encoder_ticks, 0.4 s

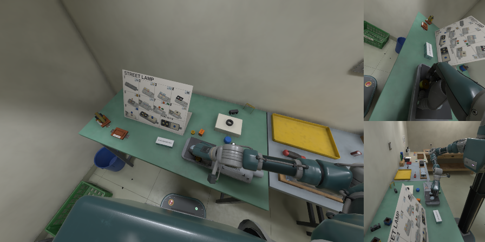R joints 59 54 -103 129 34 -39 27, 330 -28 895, 0 2 -100, 42 91 2, 22, tips 17 22 106, 17 73 108, 7 44 74, -10 41 65, -22 39 59. Torso joints 800. Base. Camera 123 11 1510, 56 12 -82, 20 -98 0
2724,2665,880,3518,2438,1604,2360,22,17,22,106,17,73,108,7,44,74,-10,41,65,-22,39,59,800,0,0,2048

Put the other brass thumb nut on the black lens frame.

2777,2649,919,3513,2506,1563,2381,23,17,21,106,17,73,108,7,44,74,-10,40,65,-22,39,59,800,0,0,2048
